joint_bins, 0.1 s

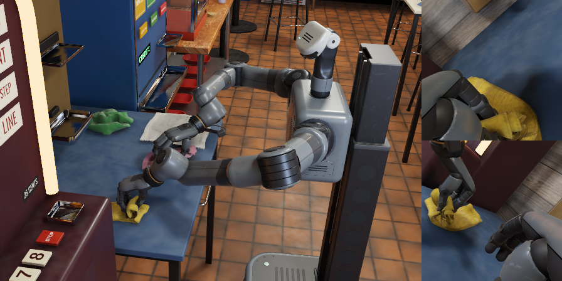R joints 68 53 -59 119 -142 53 -124, 518 73 835, 34 25 -90, 74 53 43, 48, tips 17 14 123, 26 79 125, 6 79 124, -16 80 121. L joints 90 92 -108 123 45 -35 71, 598 276 789, 12 -1 -99, -99 11 -12, 5, tips 16 -32 124, 24 -53 125, 6 -53 125, -13 -49 122. Torso joints 452. Base. Camera 279 1497 1705, 6 -87 -48, -100 -9 3

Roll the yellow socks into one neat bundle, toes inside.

128 128 128 128 128 128 128 129 128 128 128 128 128 128 128 128 128 128 128 128 128 128 128 128 128 128 128 0 128 128 128 128 128 128 128 128 128 128 129 128 128 128 128 128
